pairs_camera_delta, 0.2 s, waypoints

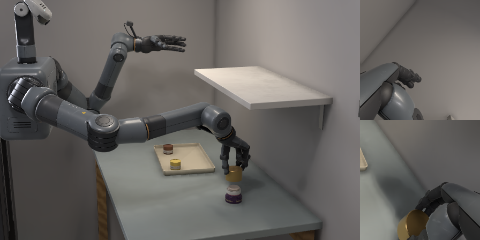R 179 161 1774, -1 96 28, 75 -18 64, 47, tips 18 16 124, 26 79 125, 6 80 124, -14 43 56. L -22 -302 2104, 82 27 -51, -57 27 -78, 96, tips 17 13 122, 29 -106 124, 6 -107 125, -18 -107 121. Camera 754, 0 -96 -28

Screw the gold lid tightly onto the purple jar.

R: position x=+3 y=+2 z=-8 rotation rx=-0.2 ry=+0.1 rz=+0.0 grip=-15 thumb thumb_x=+9 thumb_y=+55 thumb_z=-26 index index_x=-3 index_y=-30 index_z=-9 middle middle_x=+0 middle_y=-30 middle_z=-11 ring ring_x=+0 ring_y=+0 ring_z=+0 | L: position x=+0 y=+0 z=+1 rotation rx=+0.0 ry=-0.1 rz=+0.0
